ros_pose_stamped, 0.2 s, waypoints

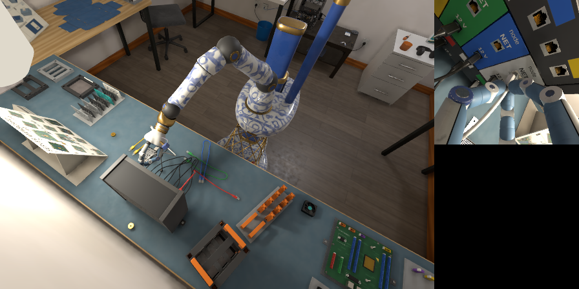R 691 -308 172, 84 -7 -53, 19 -89 42, 4, tips 0 -10 146, 9 6 145, -7 5 146. Base. Camera 915 93 953, -49 -18 -85, -44 89 7
pose: {position: {x: 0.6906, y: -0.3084, z: 0.1715}, orientation: {x: 0.855, y: 0.190, z: 0.461, w: 0.144}}
gripper: {position: 0.0043}
thumb: {thumb_x: 0.0000, thumb_y: -0.0102, thumb_z: 0.1458}
index: {index_x: 0.0095, index_y: 0.0060, index_z: 0.1455}
middle: {middle_x: -0.0072, middle_y: 0.0054, middle_z: 0.1460}
base: {forward: 0.0000, left: 0.0000, turn_left: 0.000}

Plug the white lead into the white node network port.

pose: {position: {x: 0.6930, y: -0.3083, z: 0.1740}, orientation: {x: 0.856, y: 0.189, z: 0.459, w: 0.142}}
gripper: {position: 0.0052}
thumb: {thumb_x: 0.0000, thumb_y: 0.0055, thumb_z: 0.1369}
index: {index_x: -0.0103, index_y: -0.0060, index_z: 0.1316}
middle: {middle_x: 0.0127, middle_y: -0.0076, middle_z: 0.1311}
